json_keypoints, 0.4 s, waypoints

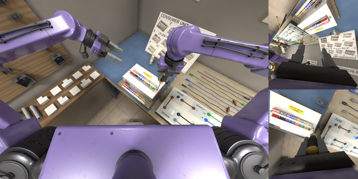R 371 -153 225, 0 0 -100, -14 -99 0, 30. L 459 75 292, 0 -77 -64, 100 -1 0, 56. Base. Head 0 64. Camera 111 0 618, 44 0 -90, -1 -100 0
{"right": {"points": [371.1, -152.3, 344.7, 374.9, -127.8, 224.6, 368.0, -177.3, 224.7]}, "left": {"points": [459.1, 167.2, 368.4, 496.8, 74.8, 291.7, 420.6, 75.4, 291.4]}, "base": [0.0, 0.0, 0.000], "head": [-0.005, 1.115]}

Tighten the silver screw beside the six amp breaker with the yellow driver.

{"right": {"points": [373.7, -153.2, 340.5, 383.2, -150.1, 220.5, 364.1, -156.1, 220.5]}, "left": {"points": [459.9, 166.7, 368.2, 497.6, 74.3, 291.4, 421.3, 74.9, 291.2]}, "base": [0.3, 0.0, 0.000]}
